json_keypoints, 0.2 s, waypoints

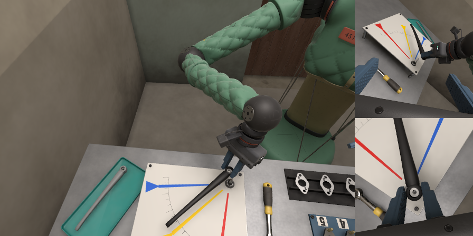R 816 -85 147, 39 -2 -92, -18 -98 -6, 25. L 698 156 299, 64 -63 -44, -51 -78 37, 110. Camera 1088 7 749, -41 -45 -79, -69 72 -6
{"right": {"points": [769.3, -83.5, 257.9, 820.2, -63.3, 148.8, 812.2, -107.7, 146.2]}, "left": {"points": [620.8, 231.8, 351.5, 665.0, 105.9, 322.9, 730.9, 207.0, 274.7]}}

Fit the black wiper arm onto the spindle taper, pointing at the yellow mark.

{"right": {"points": [769.3, -69.7, 252.6, 820.8, -63.1, 143.9, 817.3, -82.7, 142.9]}, "left": {"points": [620.5, 231.9, 351.6, 664.8, 106.0, 323.0, 730.7, 207.2, 274.9]}}
